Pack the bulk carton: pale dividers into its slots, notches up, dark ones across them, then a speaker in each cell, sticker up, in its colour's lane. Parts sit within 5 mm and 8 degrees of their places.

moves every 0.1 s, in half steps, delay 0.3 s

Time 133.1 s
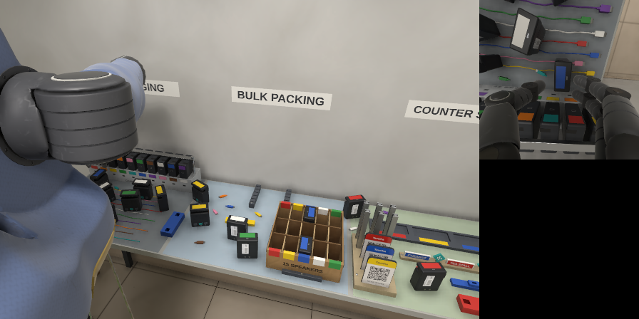C531 R332696567500600499403500524050t500463677i515536679m485536679e408572499

R502514498
hold
hold
hold
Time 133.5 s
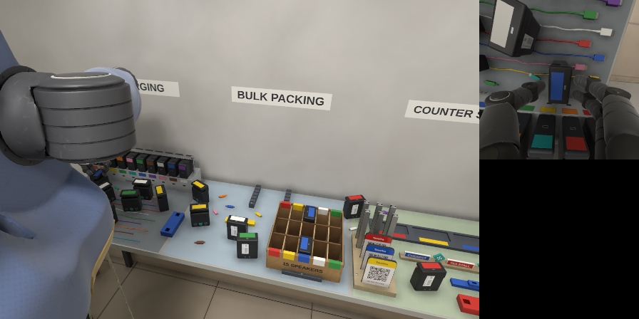C531 R332706567500600499403500523050t500463677i515536679m485536679e404578497

Rt500504500i500495500m500495500
Rt500505500i500494500m500494500
Rt500505500i500494500m500494500
Rt500505500i500494500m500494500
R501498496t500505500i500494500m500494500
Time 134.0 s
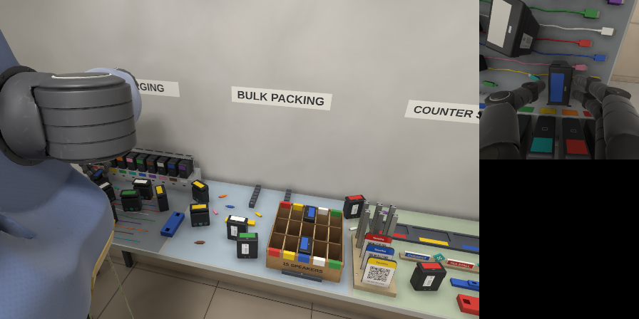C531 R331706567500600500403500523047t500465677i515534679m485534679e404578497

Rt500503499i500497499m500497499
Rt500507498i500494498m500495498
Rt500511496i500491497m500491497
R500494498t500512496
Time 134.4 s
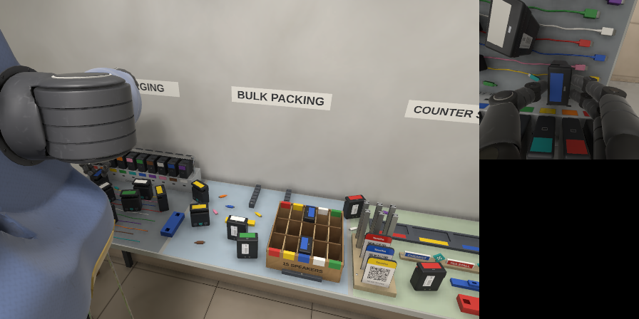C531 R331706567500600500403500523038t500468677i515529679m485529679e405578497

R500474498t500513496i500490497m500490497
R503446495
R513414492e534444518
R526390487e551428526
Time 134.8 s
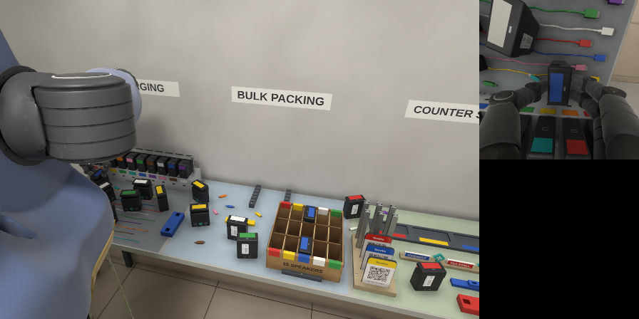C531 R331704567500600500403500523037t500469676i515529678m485529678e405577497

R547386480e579418525
R570398470e597410522
R594422459e615430518
R609448452e628458510
